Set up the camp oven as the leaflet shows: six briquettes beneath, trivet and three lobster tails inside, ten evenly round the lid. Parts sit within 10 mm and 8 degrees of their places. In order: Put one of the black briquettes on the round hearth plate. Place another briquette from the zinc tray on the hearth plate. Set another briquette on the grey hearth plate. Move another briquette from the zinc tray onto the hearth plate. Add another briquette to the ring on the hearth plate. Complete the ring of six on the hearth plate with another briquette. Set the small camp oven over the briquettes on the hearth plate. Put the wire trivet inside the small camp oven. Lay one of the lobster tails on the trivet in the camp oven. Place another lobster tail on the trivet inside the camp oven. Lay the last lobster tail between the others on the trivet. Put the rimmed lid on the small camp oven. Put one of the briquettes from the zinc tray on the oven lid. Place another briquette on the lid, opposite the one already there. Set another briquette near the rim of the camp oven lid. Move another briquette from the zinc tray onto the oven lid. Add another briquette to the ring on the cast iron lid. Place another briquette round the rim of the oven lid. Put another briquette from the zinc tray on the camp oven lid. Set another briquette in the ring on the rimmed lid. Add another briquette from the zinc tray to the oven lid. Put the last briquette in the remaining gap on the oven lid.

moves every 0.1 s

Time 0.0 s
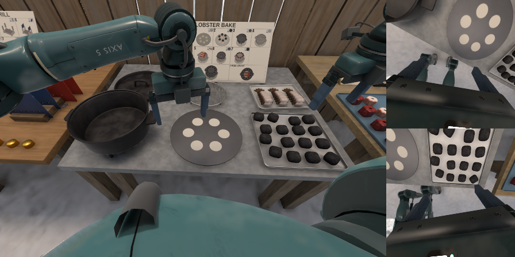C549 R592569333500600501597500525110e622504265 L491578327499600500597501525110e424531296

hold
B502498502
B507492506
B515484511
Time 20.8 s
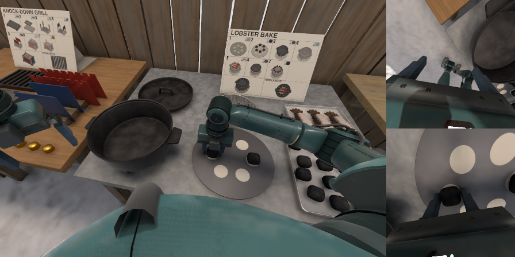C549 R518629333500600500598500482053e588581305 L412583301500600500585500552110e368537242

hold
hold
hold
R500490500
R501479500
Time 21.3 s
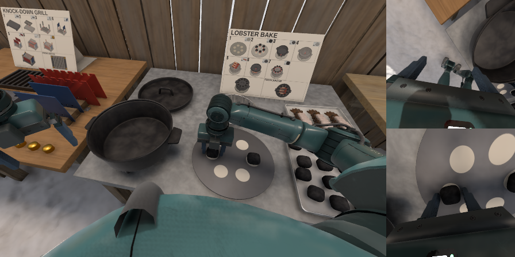C549 R518627333500600500598500482054e587580305 L412583301500600500585500552110e368537242

R510471499
R521469497
R536476496
R546487494
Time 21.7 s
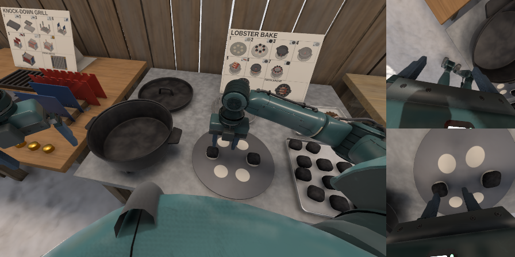C549 R529616331500600501598500482054e595575304 L412583301500600500585500552110e368537242

R552495493499499500500
R553498493
R553500493
R553500493
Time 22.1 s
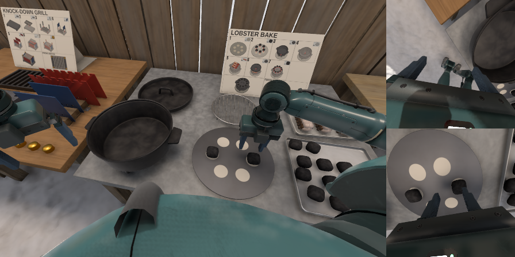C549 R549615329500600500598500483054e614564291 L412583301500600500585500552110e368537242

R553500493
R553500493500499500503
R554500493
R553500493
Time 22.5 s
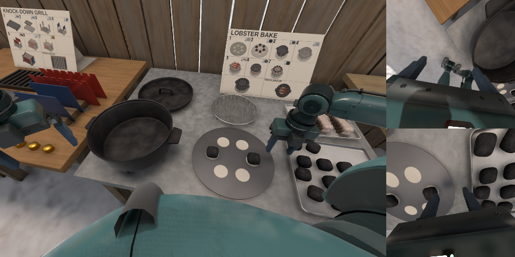C549 R574615325500600500599500484057e626545276 L412583301500600500585500552110e368537242

R553500493
R553500493499500500500
R553500493e501465479
R553501493500499500500e500472479
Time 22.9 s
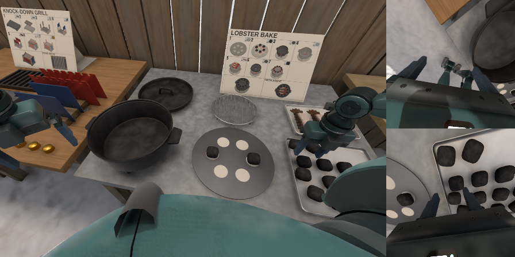C549 R597615322499600500599500484057e629526265 L412583301500600500585500552110e368537242

R550502494e499479483
R545503494e498484489
R533505496
R522507497
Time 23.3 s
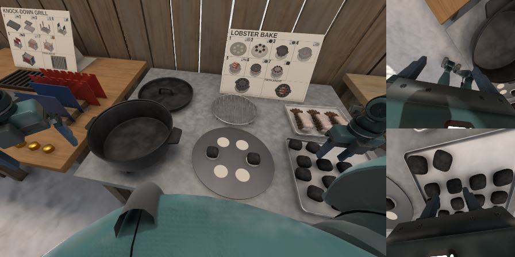C549 R614616320499600500599501485057e628519260 L412583301500600500585500552110e368537242

R511505498
hold
hold
hold
R500507500
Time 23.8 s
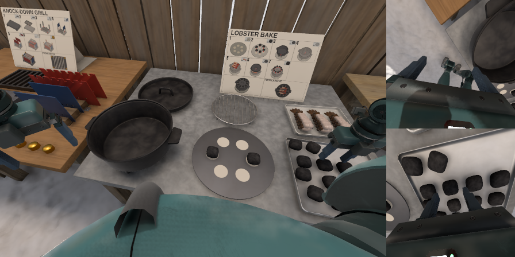C549 R615617320500600500599500485057e628518260 L412583301500600500585500552110e368537242

R500515500
R499521500
R499523500
R500520499
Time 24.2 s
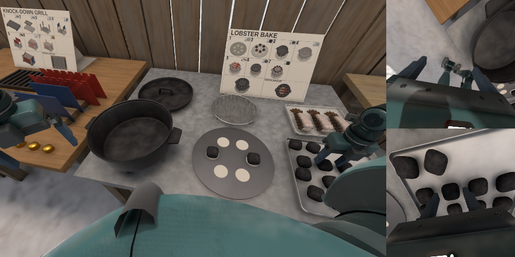C549 R615625320500600500599500485057e629523263 L412583301500600500585500552110e368537242

R500516500
R500508500
R500503500
hold
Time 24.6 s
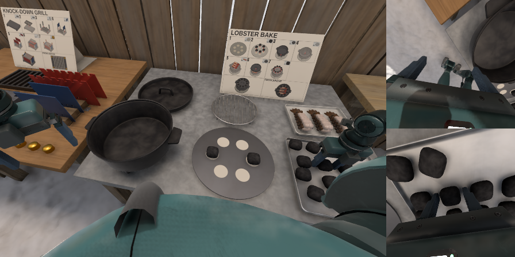C549 R615629320500600500599500485057e629525264 L412583301500600500585500552110e368537242

R500500500500500500476
hold
hold
hold
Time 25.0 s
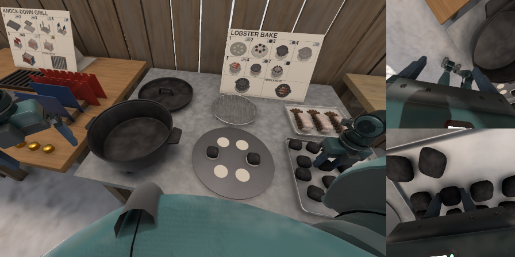C549 R615629320500600500599500485043e629525264 L412583301500600500585500552110e368537242

hold
hold
R500489500
R499478501
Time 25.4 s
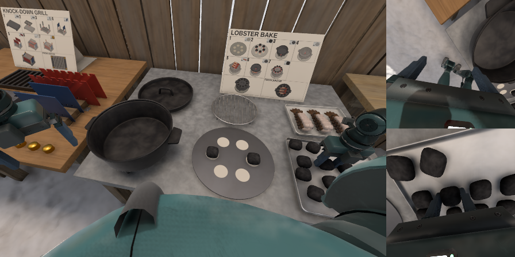C549 R615626320500600500599500485043e629524264 L412583301500600500585500552110e368537242

R492467503500498500500
R482463506500496500500
R467472510500493500500
R454486515500492500500
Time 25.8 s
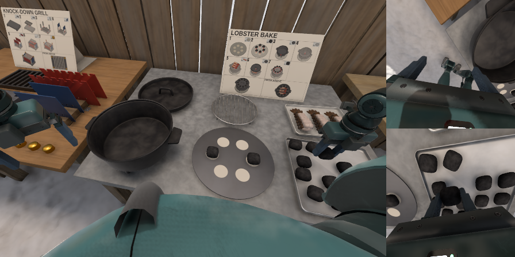C549 R605614323500600500600500492043e629520261 L412583301500600500585500552110e368537242

R447496517499492500500 L500500500
R446499517500492500500
R445500517500491500500
R446501517500491500500
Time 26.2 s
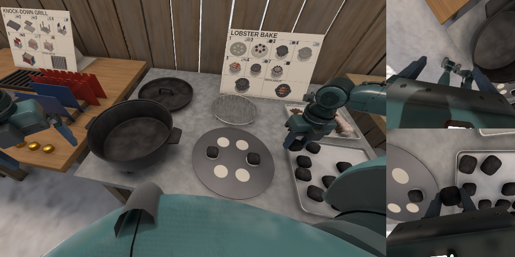C549 R582613330500600500600500505043e628537272 L412583301500600500585500552110e368537242

R446501518500492500500
R446500518501492500500
R446499518501491500500e470542538
R446500517500491500500
